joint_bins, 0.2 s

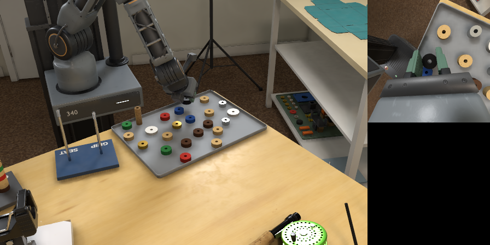R joints -39 33 120 57 50 35, 269 325 54, -47 44 -76, 68 73 1, 31. Torso joints 412. Base. Camera 1396 -92 729, -79 28 -55, 36 93 -4

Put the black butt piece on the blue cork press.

146 110 136 110 141 132 70 128 128 128 128
